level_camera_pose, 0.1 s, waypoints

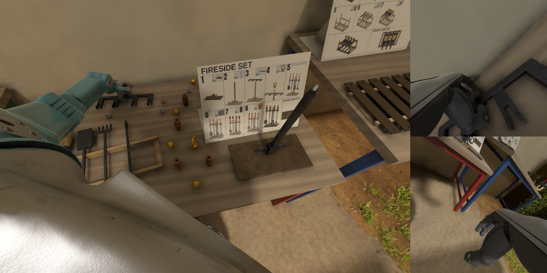R 346 685 -305, 0 100 -1, 55 1 84, 50, tips 15 14 125, 21 80 125, 4 79 125. L -399 625 605, 0 100 0, 21 0 -98, 7, tips 18 -30 107, 23 -62 108, 6 -43 65. Base. Head 33 59. Camera 1244, 0 85 52, 100 0 0
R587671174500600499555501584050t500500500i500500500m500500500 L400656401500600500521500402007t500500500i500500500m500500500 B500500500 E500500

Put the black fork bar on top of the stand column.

R587671174500600500555500584050m500499500 L400649402500600500520500402000t501484491i498516490m500499498 B500501500
